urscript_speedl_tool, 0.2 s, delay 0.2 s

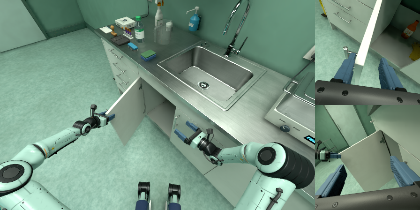R 143 668 354, -67 8 74, 73 25 64, 94. L -320 726 477, 27 61 75, 94 0 -34, 51. Camera 1448, 0 79 61, 100 0 0

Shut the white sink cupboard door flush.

speedl(in_tool([0.000, 0.000, 0.000, 0.00, 0.00, 0.00]), a=5) # right
rq_move(0) # right
speedl(in_tool([0.021, 0.223, 0.034, -0.26, 0.09, 0.18]), a=5) # left
rq_move(118) # left
